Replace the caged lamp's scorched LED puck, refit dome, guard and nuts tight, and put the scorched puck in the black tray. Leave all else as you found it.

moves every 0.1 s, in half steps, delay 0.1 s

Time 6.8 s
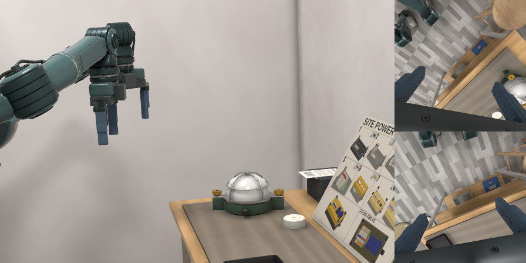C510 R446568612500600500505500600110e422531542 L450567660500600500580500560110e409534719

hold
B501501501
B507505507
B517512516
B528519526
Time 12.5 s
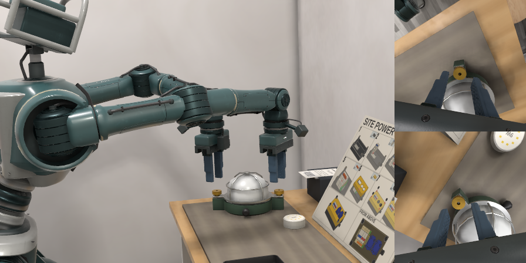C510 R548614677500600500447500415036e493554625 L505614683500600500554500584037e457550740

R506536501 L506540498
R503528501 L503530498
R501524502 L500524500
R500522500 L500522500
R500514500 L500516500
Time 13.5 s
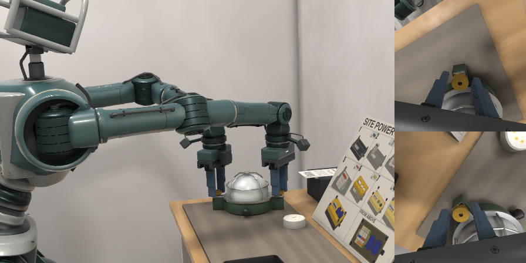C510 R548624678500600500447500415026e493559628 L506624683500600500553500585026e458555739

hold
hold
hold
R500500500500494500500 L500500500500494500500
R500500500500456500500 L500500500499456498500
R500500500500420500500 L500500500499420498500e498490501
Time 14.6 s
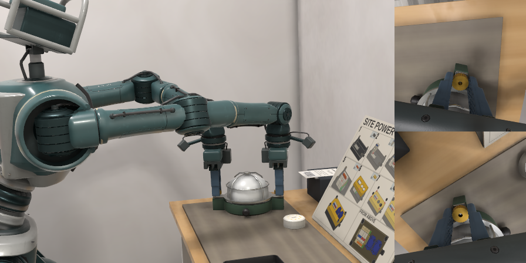C510 R548624678500600500485500401024e493559628 L506624683500600500515500599024e458554739

R500500500500400500500 L501500502498400501500e501492497
R499498498500380500500 L501500502498380501500
R499498498500396500510 L501500502500394500510
R500498500500478500506 L500500500500478500506
R500500500500568500500 L500500500500568500500e498502504
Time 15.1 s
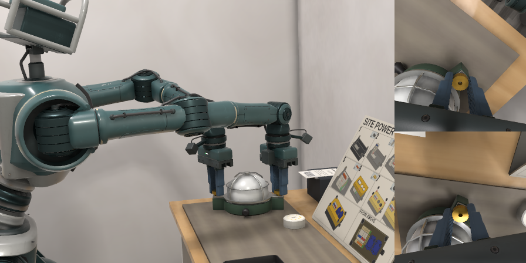C510 R548623678500600500554500416030e493560627 L506624683500600500445499584033e458553738

R500500500500612500500 L500500500500612500500
R500500500500622500500 L500500500500622500500
R500500500500622500500e499490503 L500500500500622500500e499508503
R498500501500620500500 L500500500502620499500
R498500501500620500500 L500500500502620499500e500500500
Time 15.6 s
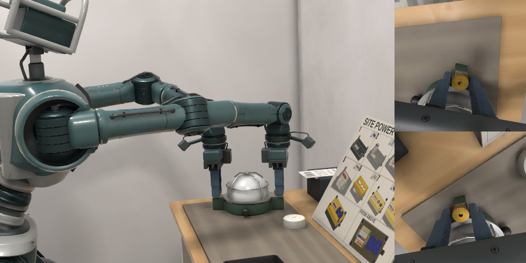C510 R548623678500600500452500412030e493558628 L506624683500600500548500588030e458555739

R498500501500606500484 L500502500501606502484
R500500500500522500500 L500500500500522500500
R500500500500432500500 L500500500500434500500
R500498500500388500500 L500500500500388500500e501494497
R500498500500380500500 L500500500500378500500
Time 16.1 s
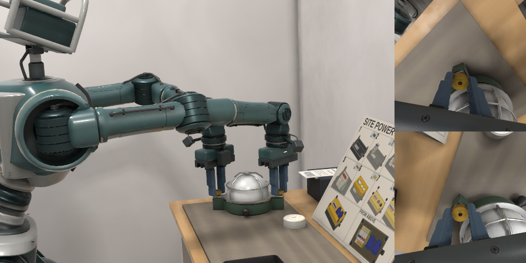C510 R548624678500600500455500411024e493558627 L506625683500600500546500589024e458555739

R500498500500378500500 L500500500499378498500e501490497
R500498500500378500500 L500500500499378498500
R500498500500378500500 L500500500497378499500e501488497
R500498500500394500510 L500500500497396499510
R500498500500478500507 L500500500500478500507
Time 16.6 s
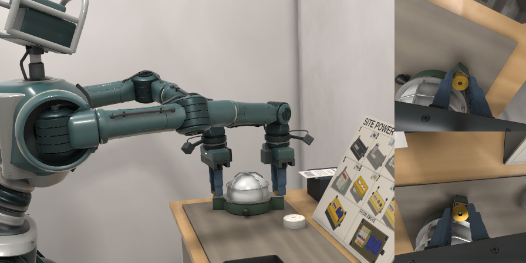C510 R548624678500600500557500418024e493559627 L506625683500600500443500582027e458552738

R500500500500568500500 L500500500500568500500
R500502500501612502500 L500500500500612500500e501508502
R500500500501620502500 L500500500500620500500
R500500500500622500500 L500500500500622500500
R500500500500622500500 L500500500500622500500e499506503
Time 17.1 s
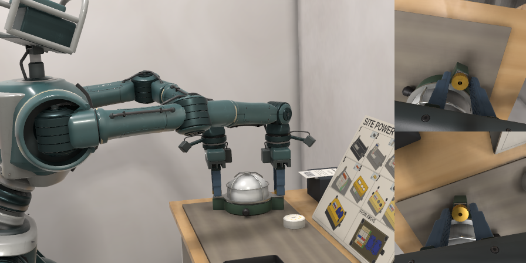C510 R548623678500600500484500401031e493559627 L506624683500600500516500599031e458555739

R500500500498622501500 L500500500502622499500
R500500500498606501484 L500500500502604499484
R498502501500522500500 L500500500501522502500e501500497
R500500500500432500500 L500500500500432500500
R502500499500388500500 L500500500500388500500e501490497
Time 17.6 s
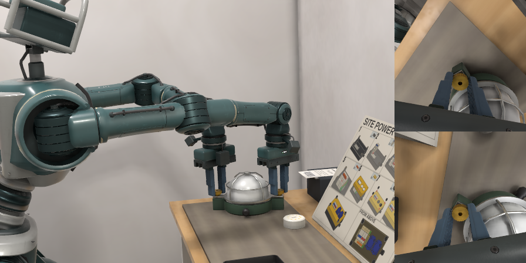C510 R548623678500600500429500430025e493559628 L506624683500600500571500570024e458555739

R502500499500380500500 L500500500498380501500
R502500499502378499500 L500500500498378501500
R502500499502378499500 L500500500497378499500e501488497
R502500499502376499500 L500500500497378499500
R502500499500394500510 L500500500499394498510
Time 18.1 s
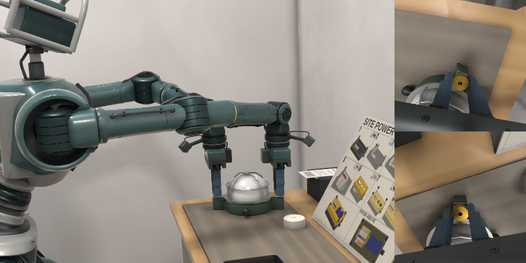C510 R548623678500600500542500409024e493560627 L506624683500600500459500591024e458553738

R502500499500478500507 L500500500500478500507
R498500501500568500500 L500500500500568500500e499504503
R498498501502614499500 L500500500500612500500
R499500503500620500500 L500500500500620500500
R500500500500620500500 L500500500500622500500e499506503
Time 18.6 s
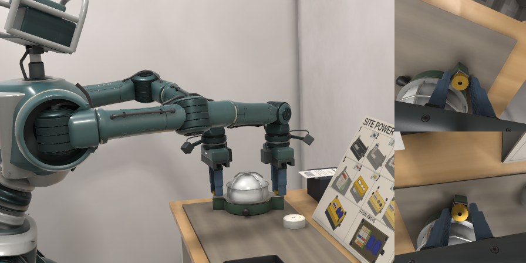C510 R548623678500600500505500400031e493559627 L506624683500600500494500600031e458554739

R500502500500620500500e497492502 L500500500500622500500
R502500499500622500500 L500498500502622499500
R501498502500606500484 L500500500503606501484
R498498501500524500500 L501500502501522502500e502500496
R499500498500432500500 L502500499500432500500
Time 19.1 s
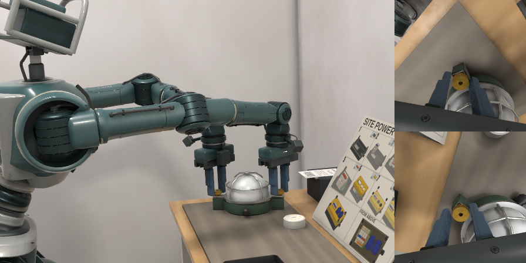C510 R548623678500600500423500436025e493558628 L506624683500600500577500564025e458556739

R502500499500388500500 L500500500499388498500e498488501
R500500500500380500500 L500500500499380498500
R500500500500378500500 L500500500498378501500
R502500499500378500500 L500500500498376501500e499488498
R502500499500378500500 L500500500497378499500
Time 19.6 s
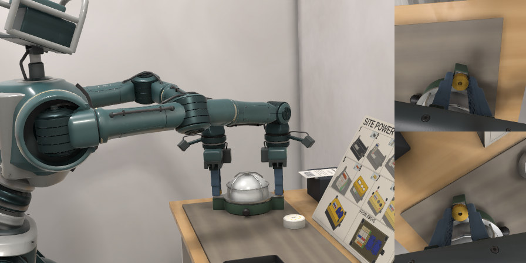C510 R548623678500600500520500402024e493559627 L506624683500600500480500598024e458553739

R502500499500394500510 L501500502499394498510
R502500499500478500507 L501500502500478500507
R502500499500568500500 L500500500500568500500e498500504
R498500501500612500500 L500500500500612500500
R498500501500622500500 L500500500500622500500
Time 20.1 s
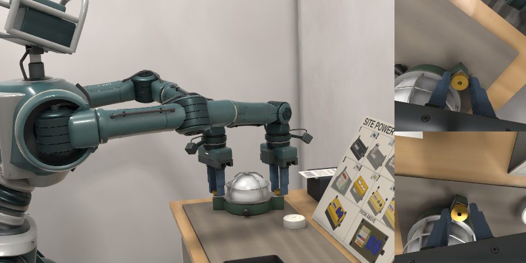C510 R548623678500600500528500404031e493559627 L506624683500600500472500596031e458553739

R500500500500622500500 L500500500500622500500e499506503
R500500500500622500500 L500500500500622500500
R498500501500620500500 L500500500502622499500
R500500500500604500484 L500502500502604499484
R500500500500522500500 L500500500500520500500e502496496
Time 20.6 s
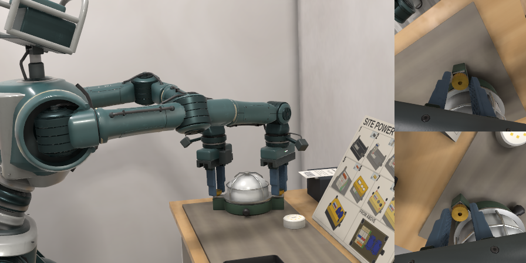C510 R548623678500600500426500432031e493558627 L506624683500600500574500567031e458556740

R500500500500432500500 L500500500500432500500
R500500500500388500500 L500498500500388500500
R500500500500380500500 L500498500500380500500e501494497
R500500500500378500500 L500498500500378500500
R499500498500378500500 L500498500497378499500e501486497
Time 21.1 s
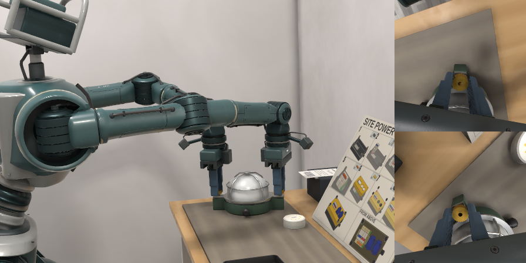C510 R548623678500600500486500401024e493559627 L506624683500600500514500599024e458554739

R499500498500378500500 L500498500497378499500
R499500498500394500510 L500498500499394498510
R500500500500478500507 L500498500500478500507
R500500500500568500500 L500498500500568500500e499504503
R500500500500612500500 L500502500500612500500
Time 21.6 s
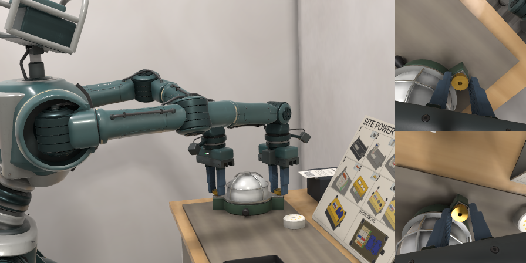C510 R548623678500600500538500408034e493559627 L506624683500600501461499592031e458553739

R500500500500614500500 L500502500500614500500e499506503
R500500500500572500500 L500502500500572500500
R498498501500528500500 L500500500500528500500
L500500500
R500500500
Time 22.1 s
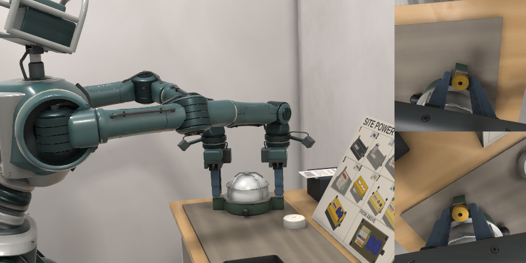C510 R548623678500600500484500401031e493559627 L506624683500600500515500599031e458554739

hold
hold
hold
R500500500500548500500 L500500500500548500500
R500500500501598502500 L500500500500598500500
R501500502500620500500 L500500500500620500500e502504499
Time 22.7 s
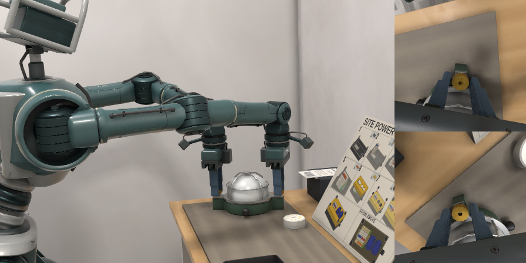C510 R548623678500600500443500418031e493559627 L506624683500600500557500582031e458555739

R500500500500604500484 L500500500502606499483
R500500500500522500500 L500500500502522499500
R502500499500434500500 L500500500500432500500
R500500500500388500500 L500500500498388501500e501492497
R500500500500376500500 L500500500498380501500
